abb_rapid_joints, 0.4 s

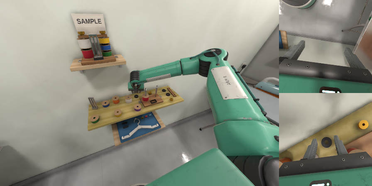R joints 108 36 -120 99 -110 65 89, 699 -223 52, 47 -17 -87, -33 -94 0, 46. L joints 1 87 23 130 103 -110 41, 365 437 175, 0 0 -100, 0 100 0, 110. Torso joints 588. Base. Head -21 38. Camera 135 -30 511, 73 -29 -62, -36 -93 0
T_ROB_R: MoveAbsJ [108.0,35.8,-120.1,98.5,-109.6,65.2,88.8], vmax, fine, tool0;
T_ROB_R: g_MoveTo 46.1;
T_ROB_L: MoveAbsJ [0.5,86.9,23.0,129.5,103.0,-110.0,41.2], vmax, fine, tool0;
T_ROB_L: g_MoveTo 110.0;
Set_torso [587.7];
Set_base [0.0,0.0,0.0];
Set_head [-21.3,38.2];

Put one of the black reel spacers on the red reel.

T_ROB_R: MoveAbsJ [105.1,35.0,-121.4,97.9,-112.7,63.0,91.2], vmax, fine, tool0;
T_ROB_L: MoveAbsJ [0.6,86.8,23.1,129.6,103.0,-110.1,41.3], vmax, fine, tool0;
Set_base [0.1,0.2,0.0];
Set_head [-21.2,38.2];
